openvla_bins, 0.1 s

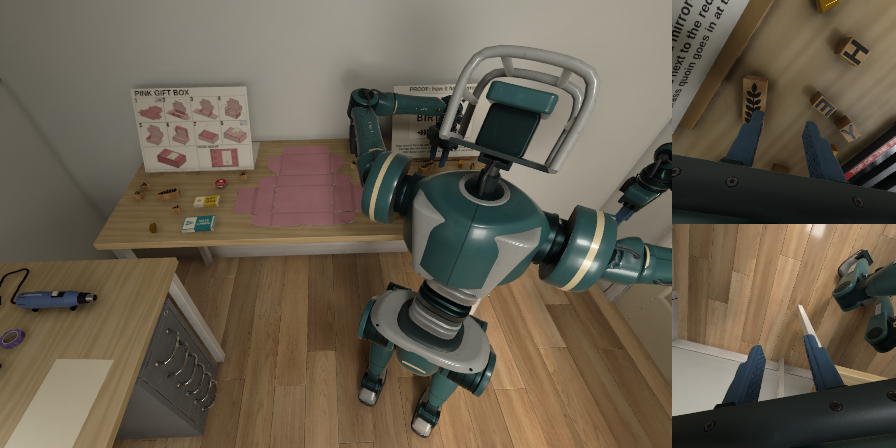R 772 -13 906, 1 68 73, -85 38 -35, 42. L 374 -235 1236, 1 69 72, 47 63 -61, 42. Base. Camera 801, -1 -69 -72

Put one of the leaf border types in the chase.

128 128 128 128 128 128 98 124 127 136 129 126 125 97 128 128 128
